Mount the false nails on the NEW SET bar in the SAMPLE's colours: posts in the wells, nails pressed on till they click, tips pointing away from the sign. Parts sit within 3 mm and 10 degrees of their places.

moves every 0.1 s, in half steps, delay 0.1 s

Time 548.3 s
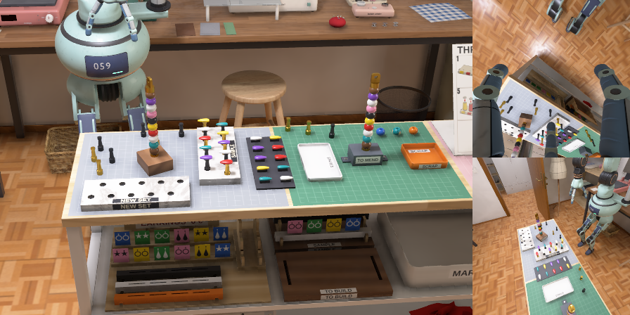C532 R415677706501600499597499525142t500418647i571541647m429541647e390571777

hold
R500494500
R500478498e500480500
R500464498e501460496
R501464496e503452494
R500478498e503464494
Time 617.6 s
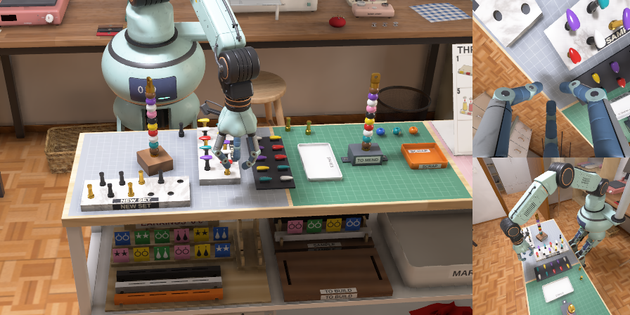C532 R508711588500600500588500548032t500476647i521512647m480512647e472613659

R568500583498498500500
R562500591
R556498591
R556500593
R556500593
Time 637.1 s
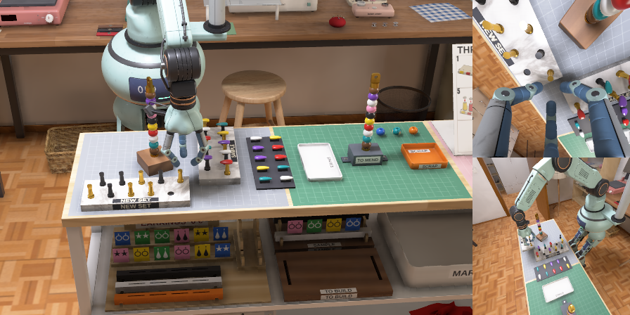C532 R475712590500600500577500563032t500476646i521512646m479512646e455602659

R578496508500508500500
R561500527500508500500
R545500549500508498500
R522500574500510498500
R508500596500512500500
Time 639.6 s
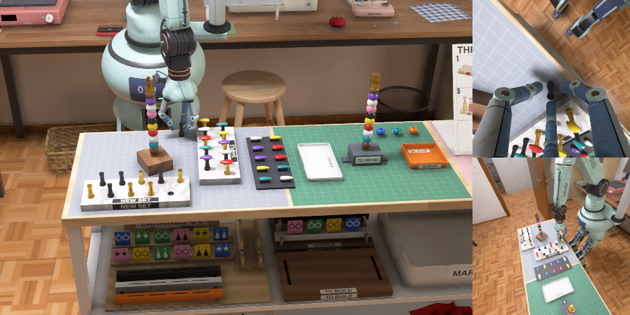C532 R464727654501600500594499534033t500476646i521512646m479512646e452582678

R500508498t500505500i496498500m504498500
hold
Rt500505500i496498500m504497500
R500500500t500504500i496498500m504498500
Rt500504500i496498500m504498500
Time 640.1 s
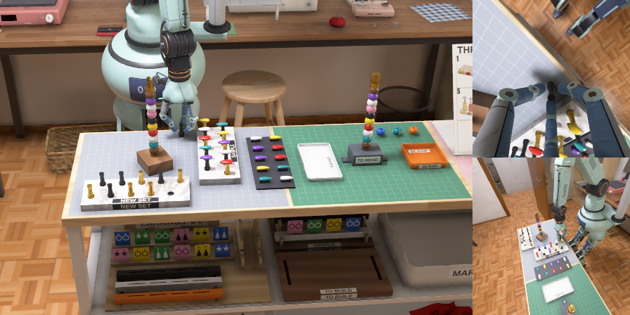C532 R464728654501600500594499534022t500482646i517510646m483510646e453582677

Rt500505500i496498500m504498500
Ri496497500m504497500
Rt500505500i496497500m504497500
Rt500505500i496497500m504497500
Rt500505500i496498500m505498500
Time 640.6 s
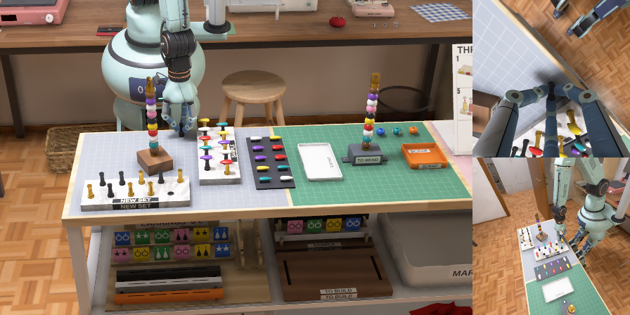C532 R464728654501600500594499534009t500489647i512507647m489506647e453582677

Rt500499500i500500499m505498500
R500496500t500504498i494496497m505497497
R502480500t500510494i486492491m512493491
R502460498t500513493i484491490m513492490
R504432488i485492491
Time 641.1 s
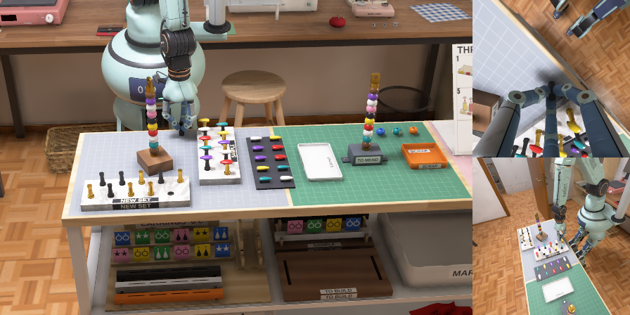C532 R464725654501600500594499534004t500490646i510506646m492504646e451579681

R508414476t500511494
R517416458t500512493i484490489m515492490
R525424439500502502500t500514492i482489488m517491489
R534440423t500515492i480488487m518490488
R536456413
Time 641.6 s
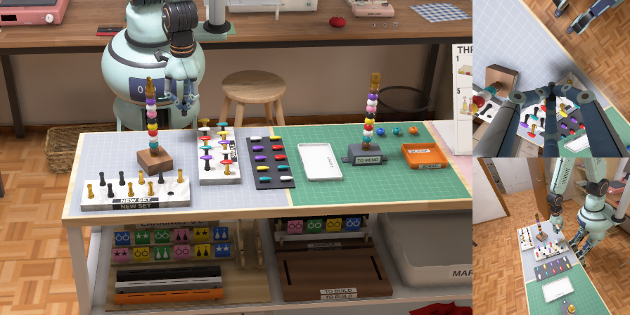C532 R469703643500600500594500534004t500491646i510506646m492504646e448572691

R538466407
R538468407
R538470405
R536472403498502500500
R528480401
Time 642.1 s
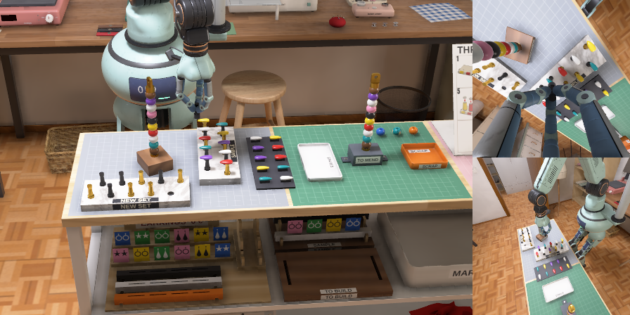C532 R479694617500600500594500533003t500491646i510506646m492504646e453580680

R518486398
R502498404
R484512414500502500500m519491488
R465528427
R449540441
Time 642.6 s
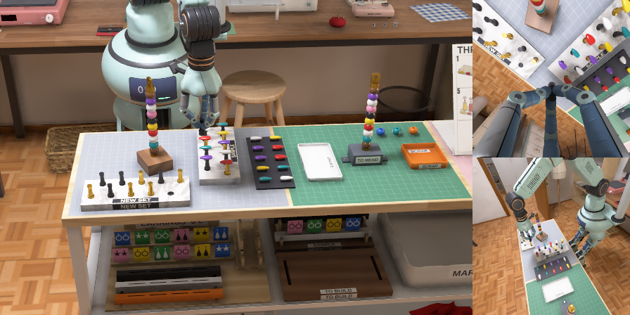C532 R480693592500600501595500532003t500492646i510506646m492504646e455595664

R441550449
R437560453
R445566461498502500500
R461564471
R478558486
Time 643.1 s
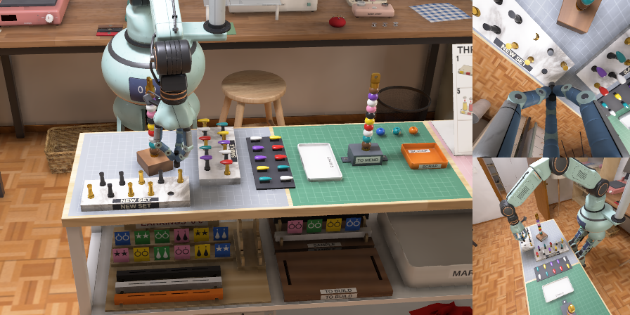C532 R465709579500600501595500531003t500492646i510506646m492504646e449609654

R492550496
R500536500
R502524500
R502516500
R500512500
